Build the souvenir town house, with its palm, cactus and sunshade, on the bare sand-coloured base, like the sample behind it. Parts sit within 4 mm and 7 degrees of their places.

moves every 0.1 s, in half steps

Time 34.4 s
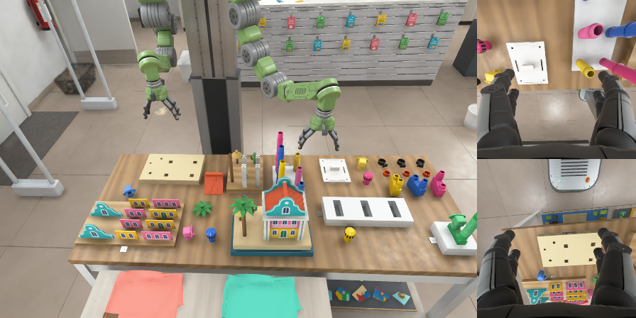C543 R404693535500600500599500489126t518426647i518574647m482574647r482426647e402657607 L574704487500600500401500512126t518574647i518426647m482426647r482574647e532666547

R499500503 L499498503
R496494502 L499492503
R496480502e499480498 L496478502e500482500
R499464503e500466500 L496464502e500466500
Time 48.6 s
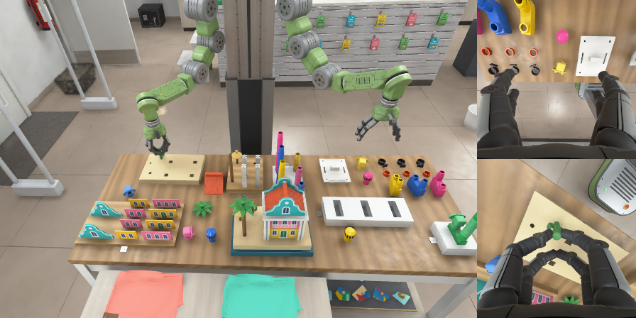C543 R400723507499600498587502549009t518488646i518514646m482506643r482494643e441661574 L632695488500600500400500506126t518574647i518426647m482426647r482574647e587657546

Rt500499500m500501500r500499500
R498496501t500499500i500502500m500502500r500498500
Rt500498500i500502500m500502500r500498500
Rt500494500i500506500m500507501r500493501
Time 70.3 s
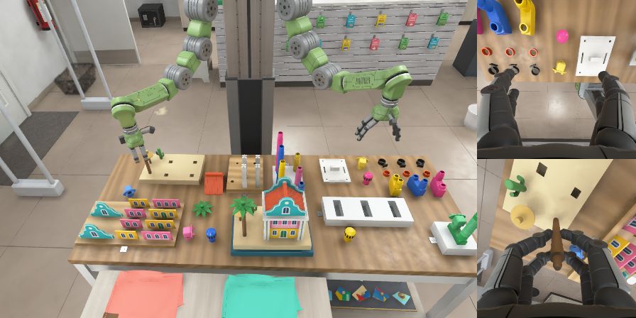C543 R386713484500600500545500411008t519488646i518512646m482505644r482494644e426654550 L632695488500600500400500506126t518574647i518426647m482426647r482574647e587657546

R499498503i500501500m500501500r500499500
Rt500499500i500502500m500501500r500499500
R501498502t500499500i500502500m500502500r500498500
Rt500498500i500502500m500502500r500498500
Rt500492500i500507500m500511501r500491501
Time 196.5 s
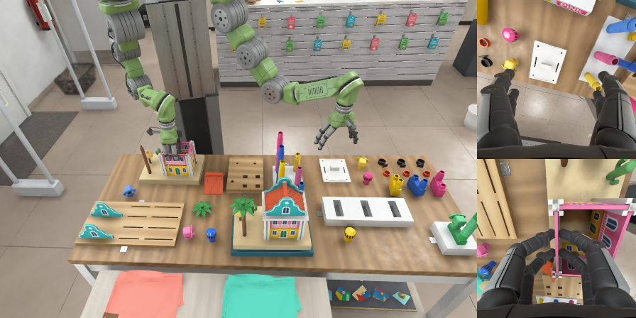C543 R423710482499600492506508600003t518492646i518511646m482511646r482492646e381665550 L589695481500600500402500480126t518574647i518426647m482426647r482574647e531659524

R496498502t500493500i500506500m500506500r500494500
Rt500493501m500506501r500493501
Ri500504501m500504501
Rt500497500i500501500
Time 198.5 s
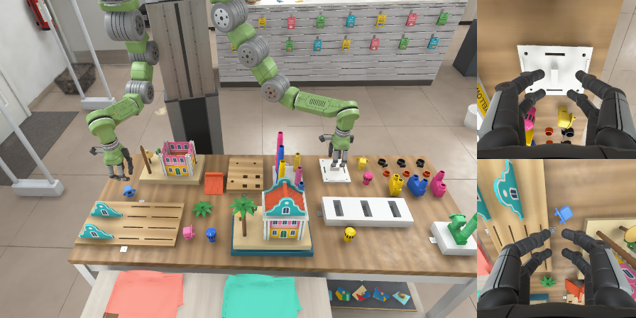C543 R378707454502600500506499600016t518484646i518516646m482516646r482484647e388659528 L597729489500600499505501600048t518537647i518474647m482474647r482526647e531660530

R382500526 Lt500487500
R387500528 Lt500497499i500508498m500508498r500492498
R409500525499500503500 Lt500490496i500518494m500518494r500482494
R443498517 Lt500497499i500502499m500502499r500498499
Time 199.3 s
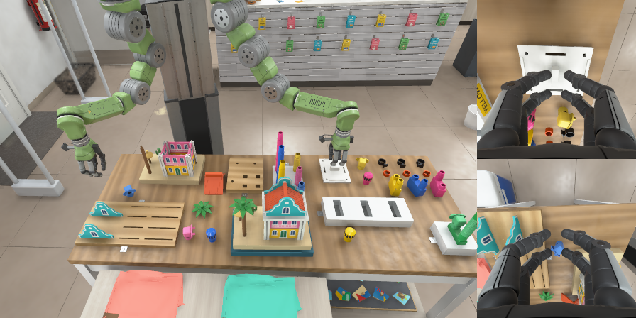C543 R349707460501600500506500600016t518484646i518516646m482516646r482484647e384658527 L597729489500600500505500600022t518520646i518482646m482482646r482518646e531660530

hold
hold
hold
L497496504
hold
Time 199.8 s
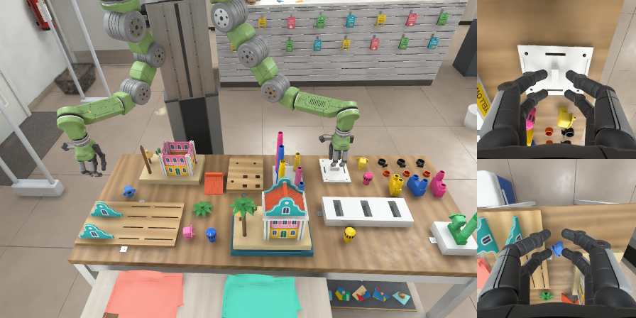C543 R349707460500600500506500600016t518484646i518516646m482516646r482484647e384658527 L597729489500600500505500600027t518521647i518478646m482478646r482522646e531661530

hold
hold
L498514496
L501530493500502500500
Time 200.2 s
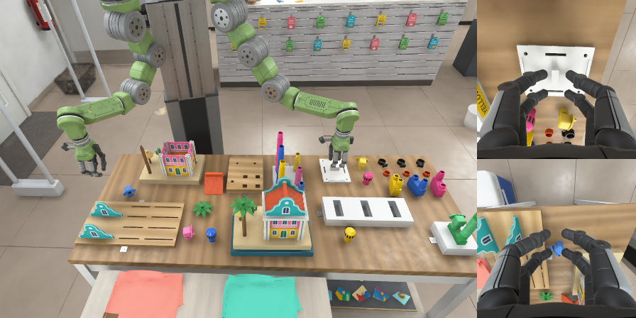C543 R349707460500600500506500600016t518484646i518516646m482516646r482484647e384658527 L597730489500600500505500600028t518521647i518478646m482478646r482522646e531660530

L500538496
L500538500500500500500
L499522503
L499504503e500506500
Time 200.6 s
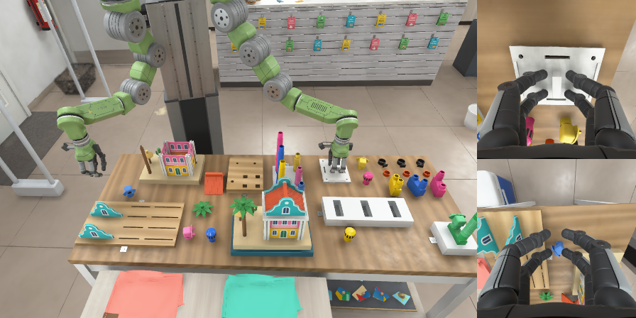C543 R349707460500600500506500600016t518484646i518516646m482516646r482484647e384658527 L597738488500600500506500600028t518521647i518478646m482478646r482522646e533658528

hold
hold
hold
hold
L498500501t500495500i500505500m500505500r500495500
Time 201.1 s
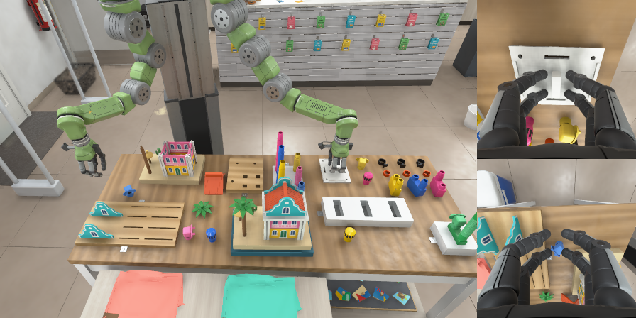C543 R349707460500600500506500600016t518484646i518516646m482516646r482484647e384658527 L597738488500600500506500600028t518521647i518478646m482478646r482522646e533659529

L498502501i500510500m500510500r500490500
L498502501t500495500i500505500m500505500r500495500
Lt500495500i500505500m500505500r500495500
Lt500497500i500501500m500501500r500499500
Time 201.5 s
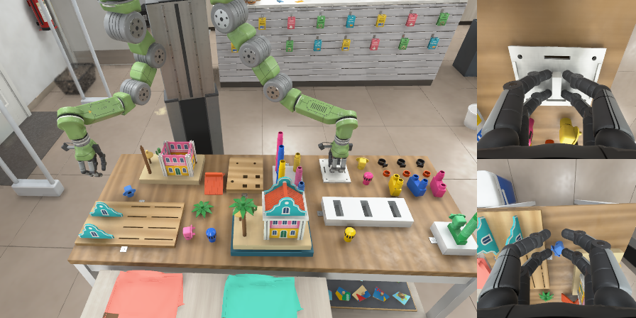C543 R349707460500600500506500600016t518484646i518516646m482516646r482484647e384658527 L597739488500600500506500600015t518516647i518485647m482485647r482515647e533659528

Lt500496499i500507498m500507498r500493498
Lt500491496i500516494m500516494r500484494
Lt500485493i500524489m500524489r500476489
L498494501t500484492m500523488r500476488
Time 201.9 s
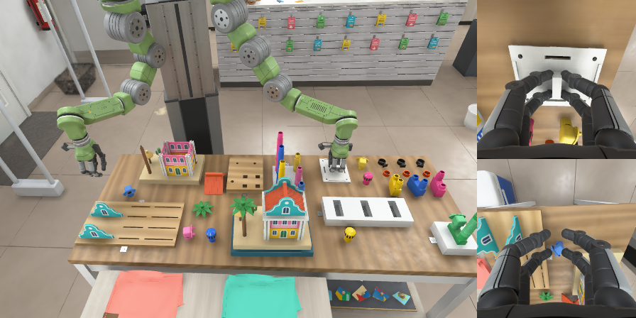C543 R349707460500600500506500600016t518484646i518516646m482516646r482484647e384658527 L597739488500600500506500600010t518513646i518488646m482488646r482513646e533659528

L498478501m500522489
L498454501t500485493
L492412498
L482378492500502500500
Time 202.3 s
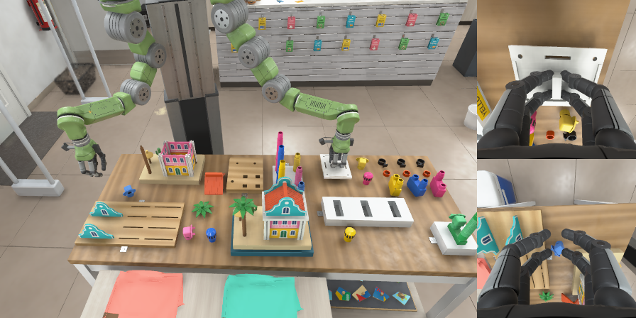C543 R349707460500600500506500600016t518484646i518516646m482516646r482484647e384658527 L597729488500600500506500600008t518513646i518488646m482488646r482512646e531661529

L468372483
L454382475501504502500
L442394465501508502500
L438406461501508502500
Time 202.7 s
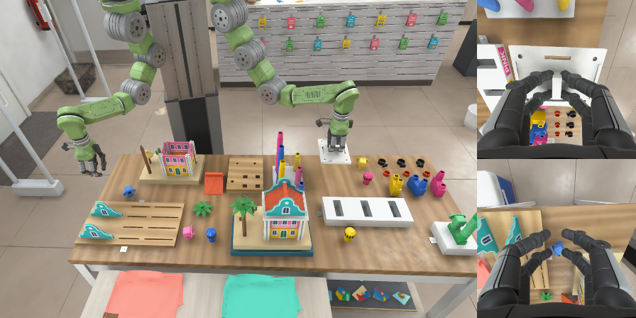C543 R349707460500600500506500600016t518484646i518516646m482516646r482484647e384658527 L588703483501600499509501600008t518513646i518488646m482488646r482512646e528662527

L447434470501506502500
L459460479501506502500
L465470485501506502500
L467470486501506502500
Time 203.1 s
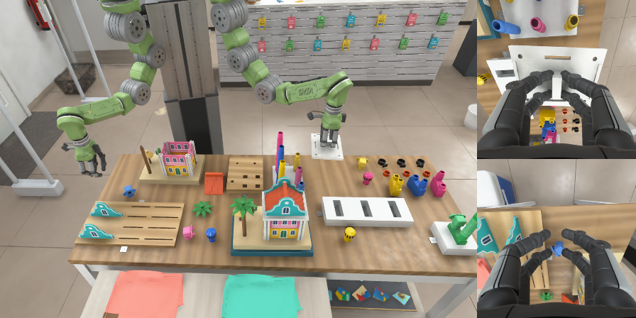C543 R349707460500600500506500600016t518484646i518516646m482516646r482484647e384658527 L578692477501600500514500599008t518513646i518488646m482488646r482512646e524658525

L467470486
L452464479500508500500
L425452468500514500500
L401448461498520501500
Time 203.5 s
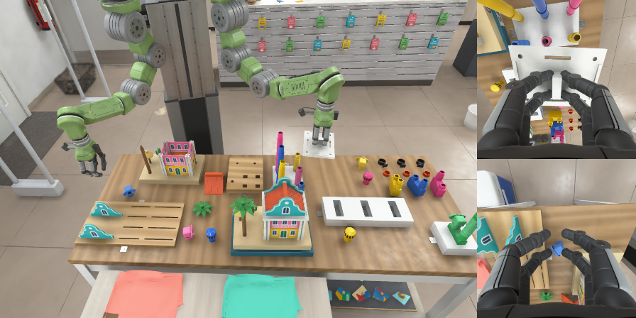C543 R349707460500600500506500600016t518484646i518516646m482516646r482484647e384658527 L567685472500600500520500598008t518513646i518488646m482488646r482512646e517650524

L390454462498524501500
L387464468500528500500
L384474475500530500500
L382484480499532503500
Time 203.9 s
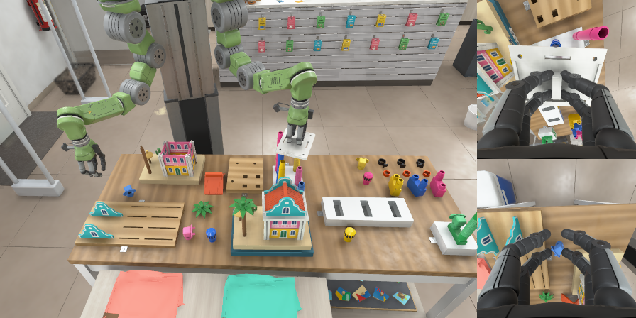C543 R349707460500600500506500600016t518484646i518516646m482516646r482484647e384658527 L542677465501600500540500592008t518513646i518488646m482488646r482512646e505643526

L380492486499536503500
L380500493498538501500
L379506500500538500500
Re499502498 L379510507501538502500e458492532
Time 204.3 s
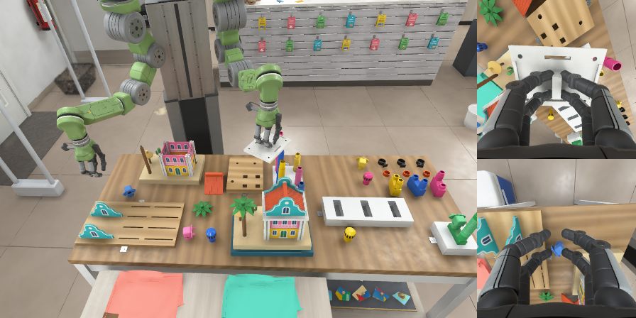C543 R349707460500600500506500600016t518484646i518516646m482516646r482484647e384658527 L519677463501600500561500580008t518513646i518488646m482488646r482512646e494643532

L379512512499538503500
L380516518499536503500
L382518526499536503500
L384518529499536503500
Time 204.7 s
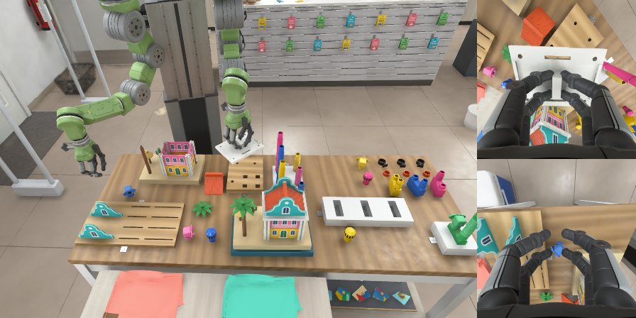C543 R349707460500600500506500600016t518484646i518516646m482516646r482484647e384658527 L489681466500600500582500557008t518513646i518488646m482488646r482512646e487644539

L386520533499536503500
L387520539500534500500
L387520544500534500500
Re500502500 L390520544499534503500e488510520
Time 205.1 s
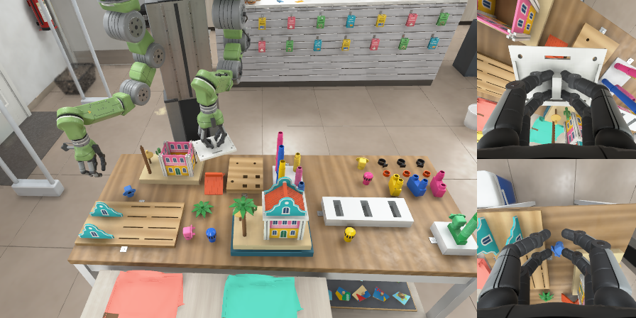C543 R349707460500600500506500600016t518484646i518516646m482516646r482484647e384658527 L464686474501600500594499533008t518513646i518488646m482488646r482512646e483648545

L392520548499532503500
L391522551499530503500
R501498502 L391522551499532503500
L394524551501530502500
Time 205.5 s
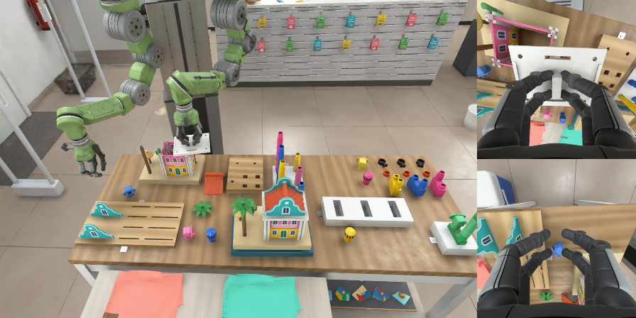C543 R349707460500600500506500600016t518484646i518516646m482516646r482484647e384659527 L440691485501600499600499509008t518513646i518488646m482488646r482512646e480651547

L401526552501528502500
L421526543499522503500
L454520525500514504500
L482512512
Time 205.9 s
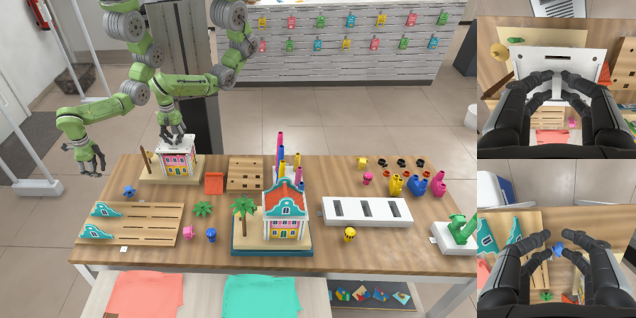C543 R348707460501600500506500600016t518484646i518516646m482516646r482484647e384658527 L424696493501600499600499494008t518513646i518488646m482488646r482512646e475655547

L496504505
L501498502
hold
hold
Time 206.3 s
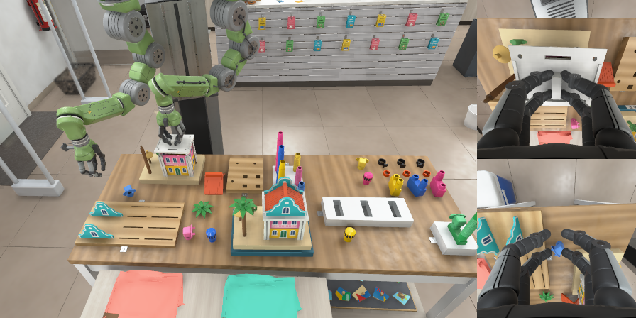C543 R348707460501600500506500600016t518484646i518516646m482516646r482484647e384658527 L423697494499600500600501493008t518513646i518488646m482488646r482512646e475656547

hold
hold
L504500503
hold
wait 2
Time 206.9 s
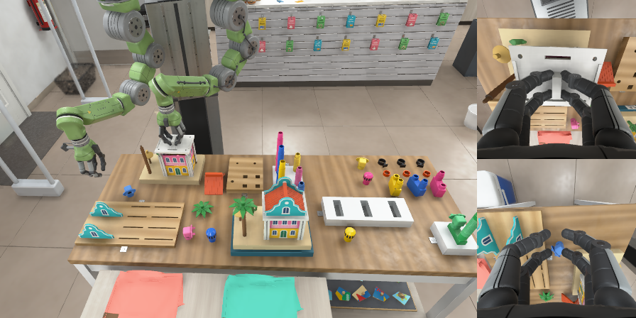C543 R348707460501600500506500600016t518484646i518516646m482516646r482484647e384658527 L423698494499600500600501493008t518513646i518488646m482488646r482512646e475656547

L503498501
L502500499
L504500498497498499500
L504502500
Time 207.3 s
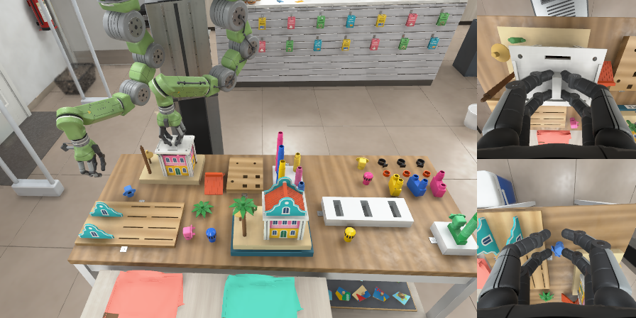C543 R348707460501600500506500600016t518484646i518516646m482516646r482484647e384658527 L423698493500600499600500493008t518513646i518488646m482488646r482512646e475656547

L503506501
L501512502
L501514502
L502512504
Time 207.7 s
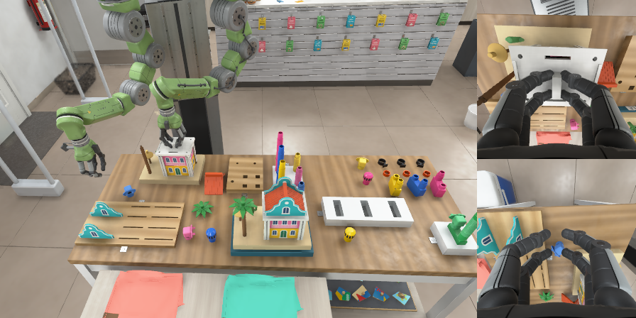C543 R348707460501600500506500600016t518484646i518516646m482516646r482484647e384658527 L423701493500600499600500494008t518513646i518488646m482488646r482512646e476658547

L502508504
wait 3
Lt500493497i500511495m500512495r500488495
Lt500499500i500501500m500501500r500499500
L501496502t500501500i500499500m500499500r500501500
L501494502t500501500i500499500m500499500r500501500
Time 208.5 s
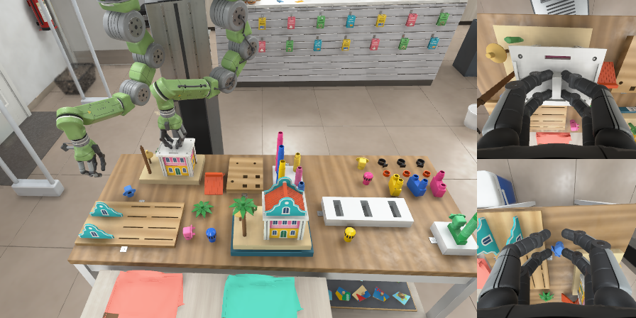C543 R348707460501600500506500600016t518484646i518516646m482516646r482484647e384658527 L423701493500600499600500494011t518514646i518487646m482487647r482514647e476658547

Lt500502499i500498499m500498499r500502499
Lt500503499i500498499m500498499r500502499
Lt500507500i500492500m500493500r500507500
Lt500506501
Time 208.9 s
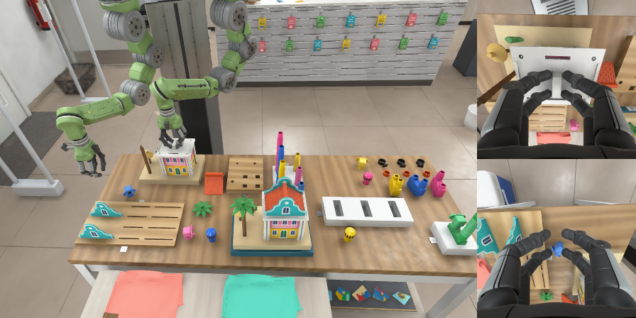C543 R348707460501600500506500600016t518484646i518516646m482516646r482484647e384658527 L423701493500600499600500494018t518518645i518484646m482484646r482517646e476658547

Lm500494501
R503498496r500499500 L504498503
R506502458496500500500e490494474 L504488503e501502502
R510506415491498500500 L501476502
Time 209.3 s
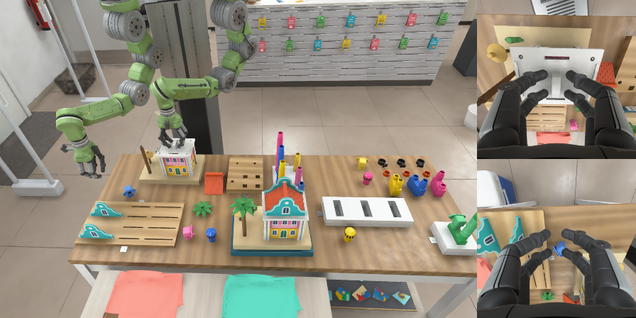C543 R349707458501600500506500600016t518484646i518516646m482516646r482484647e383658525 L423701493500600499600500494028t518522646i518478646m482479647r482521646e476658547

R514508388489498501500 L499464503
R516510375487500501500 L504456500
R517510372487500501500 L536456483
R517508377489500501500 L572462465
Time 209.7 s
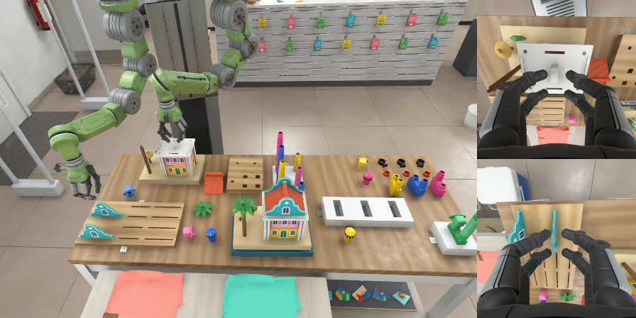C543 R352710430500600492505508600016t518484646i518516646m482516646r482483647e378657507 L426691491499600498600500493028t518522646i518478646m482478647r482522646e476653546

R517508381e494492451 L593468458e525462504
R516510388494500501500e488470408 L602472453e514476504
R512510418e493476445 L602476453e514480492
R507510455e495484462 L600478450e511480487
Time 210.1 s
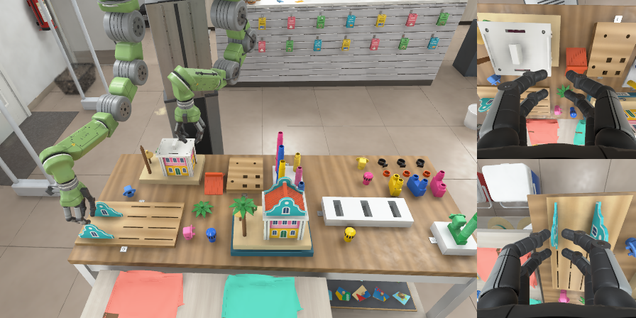C543 R355713406500599489505511599016t518484646i518516646m482516646r482483647e376652488 L447685481499600499600501494028t518522646i518478646m482478647r482522646e481648547

R502508483497500499500e499492485 L599478452e509484479
Re498498496 L599476452e510484472
L600478454e509486463
L601478451
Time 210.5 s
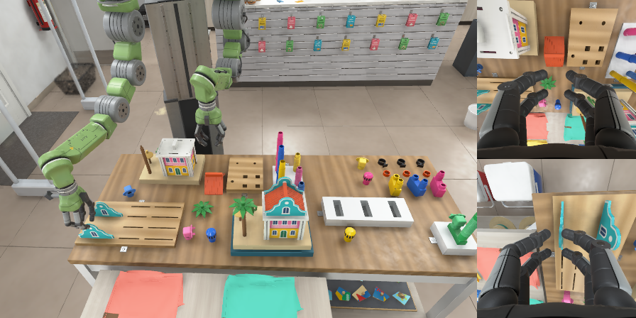C543 R355714404500599488505512599016t518484646i518516646m482516646r482483647e375651486 L469680470499600499600501493028t518522646i518478646m482478647r482522646e483644541

L602478449
L602478449501500497500
L600478450
L598476451
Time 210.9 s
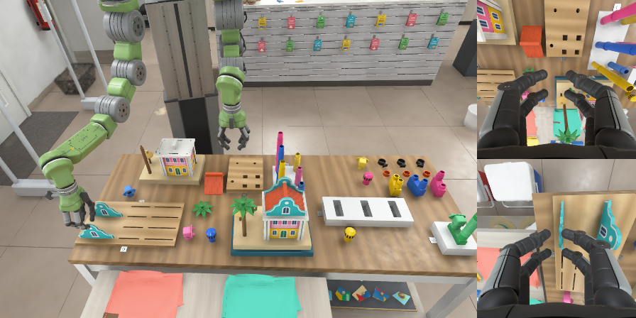C543 R355714404500599488505512599016t518484646i518516646m482516646r482483647e375651486 L491676458499600500600501494028t518522646i518478646m482478647r482522646e487639531

L596478454
L587480459
L563484470
L534490483
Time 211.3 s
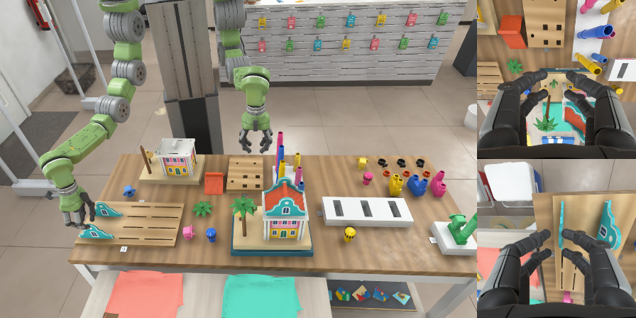C543 R355714404500599488505512599016t518484646i518516646m482516646r482483647e375651486 L509672449499600500600501494028t518522646i518478646m482478647r482522646e494634521

L513496495
hold
hold
hold
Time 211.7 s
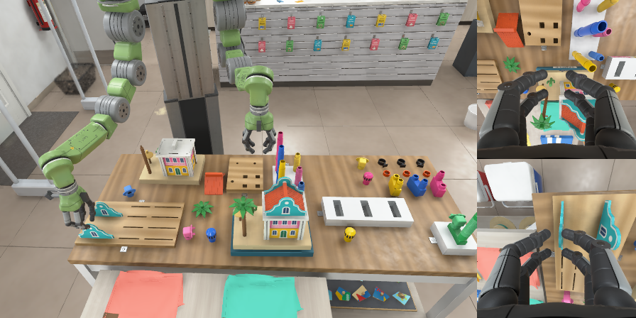C543 R355714404500599488505512599016t518484646i518516646m482516646r482483647e375651486 L510671448500600500600500494028t518522646i518478646m482478647r482522646e495634520

hold
hold
R504496503
R505496504
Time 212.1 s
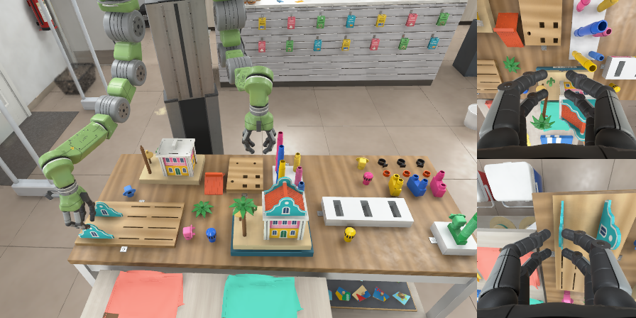C543 R355714404500599488505512599016t518484646i518516646m482516646r482483647e375651486 L510671448500600500600500494028t518522646i518478646m482478647r482522646e495634520

hold
hold
hold
R503522505498500501500
R504546507
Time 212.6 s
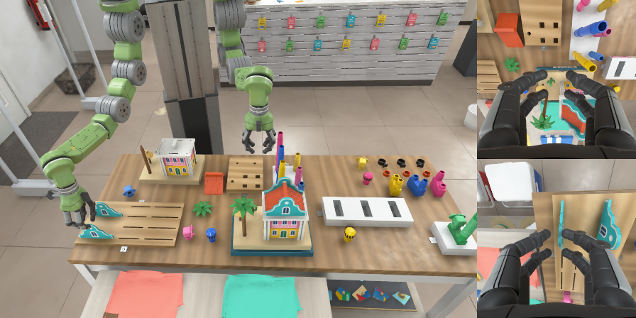C543 R355715404500599488505512599016t518484646i518516646m482516646r482483647e376652487 L510671448500600499600500494028t518522646i518478646m482478647r482522646e494634520

R504556507
R502550504
R502532504
R499510503
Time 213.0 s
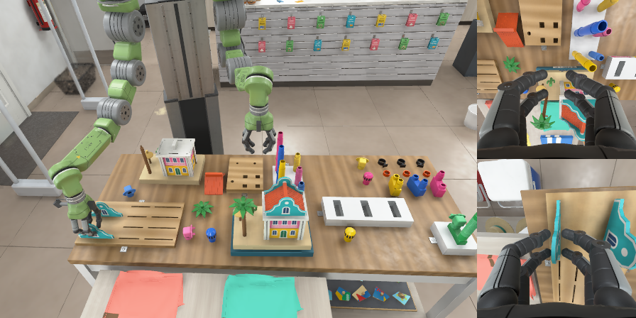C543 R356727405500599488505512599016t518484646i518516646m482516646r482483647e376655487 L510671448500600499600500494028t518522646i518478646m482478647r482522646e494634520

hold
hold
hold
hold
R501500502t500504500i500496500m500495500r500505500
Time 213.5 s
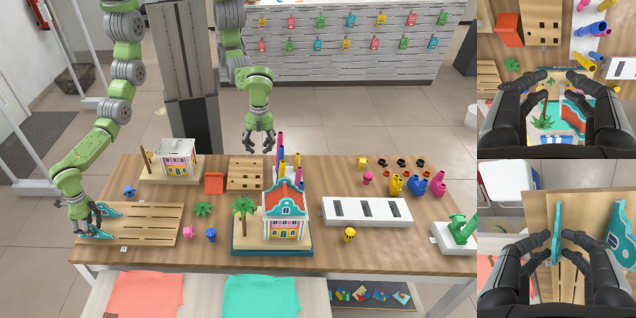C543 R356727405500599487505513599016t518484646i518516646m482516646r482483647e376655487 L510671448500600499600500494028t518522646i518478646m482478647r482522646e494634520

R501502502
Rt500504500r500505500
Rt500504500i500496500m500495500r500505500
Rt500504500i500496500m500495500r500505500
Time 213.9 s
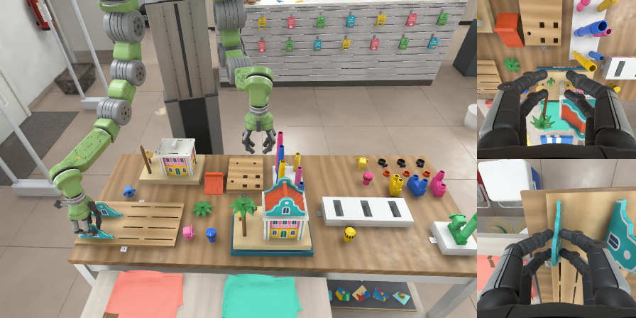C543 R356728405500599487505513599007t518489646i518512646m482511646r482488647e376655487 L510671448500600500600500494028t518522646i518478646m482478647r482522646e494634520

Rt500504500i500496500m500495500r500505500
Rt500504500i500496500m500499500r500506500
Rt500503499i500496499m500495498r500506498
R501498502t500508496i500487494m500485493r500515493
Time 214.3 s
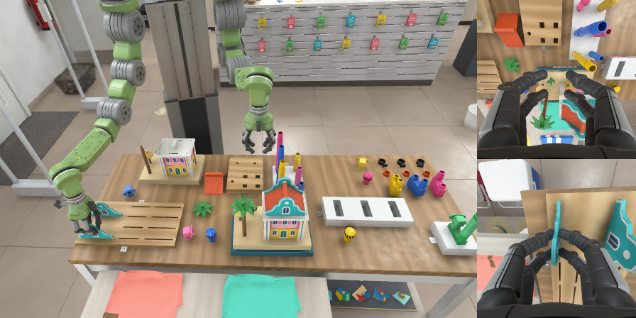C543 R356727405500599487505513599002t519492647i518510647m482510647r482492648e376655487 L510671448500600499600500494028t518522646i518478646m482478647r482522646e494634520

R501490502t500514492i500478488m500476487r500522487
R501480502t500515492i500476487m500474486r500524486
R501470502m500475486r500523486
R507460505i500478488
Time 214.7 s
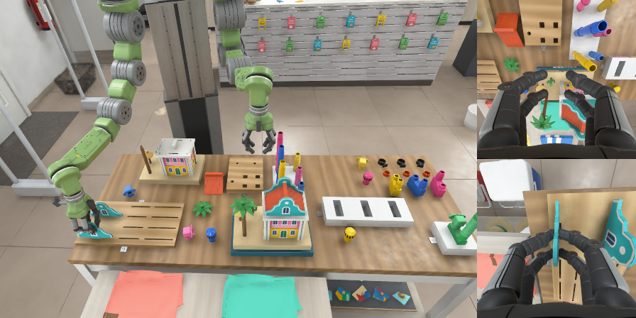C543 R356725405500599487505513599000t518493646i518508646m482508646r482493647e376654487 L510671448500600500600500494028t518522646i518478646m482478647r482522646e494634520

R543452524
R582448542r500522487
R602450553503502501500
R610452556
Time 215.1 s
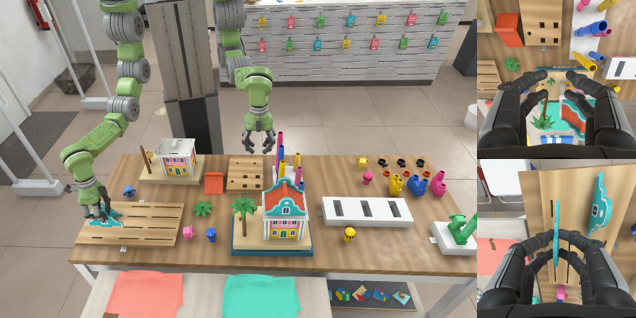C543 R367715411499599487505513599000t518493646i518508646m482508646r482493646e383657496 L510671448500600500600500494028t518522646i518478646m482478647r482522646e494634520

R611454553
R609456554
R607458553504500500500
R607460553
